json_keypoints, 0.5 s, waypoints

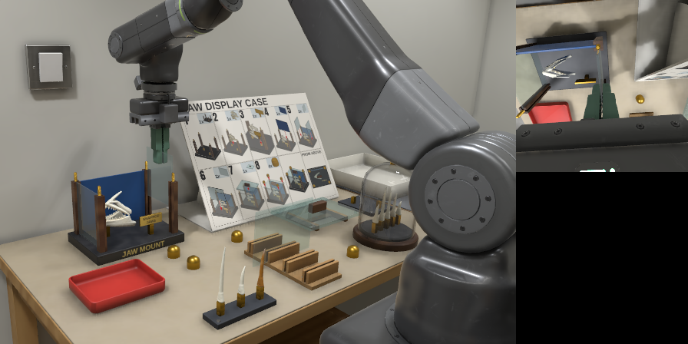R 715 14 170, -1 0 -100, 0 -100 0, 2. Base. Camera -178 545 436, 72 -64 -27, -66 -75 4
{"arm": {"points": [715.6, 14.1, 289.8, 714.8, 25.3, 169.8, 714.8, 3.5, 169.8]}, "base": [0.0, 0.0, 0.000]}

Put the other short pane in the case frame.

{"arm": {"points": [714.8, 14.3, 239.0, 714.4, 24.3, 119.0, 714.5, 4.3, 119.0]}}
